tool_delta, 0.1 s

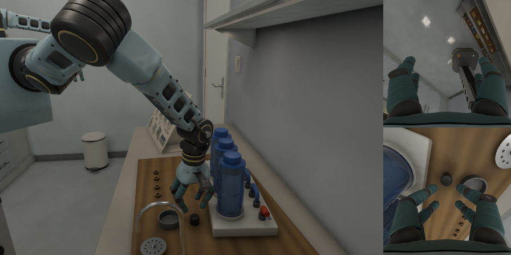R -1 407 575, -4 99 10, -94 0 -35, 33, tips 19 -25 131, 19 24 131, -19 24 131, -19 -24 131. L -594 145 1217, 0 100 0, 84 0 -54, 112, tips 19 66 131, 19 -66 131, -19 -66 131, -19 66 131. Base. Camera 470, 0 32 95, 100 0 0

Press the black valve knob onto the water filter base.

R502499514500500500499t500501500i500500500m500500500r500500500 L500500500 B500500500
